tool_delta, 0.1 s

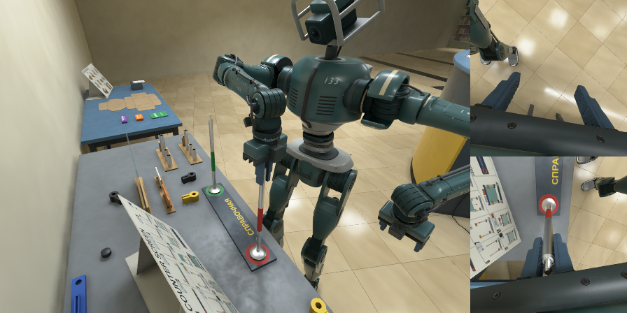R 75 382 513, 0 100 2, 76 -2 65, 15. L 476 554 464, 36 90 26, 58 0 -81, 82. Base. Camera 721, 0 52 85, 100 0 0

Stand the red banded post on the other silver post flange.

R500500503500500500495 L500500500 B500500500
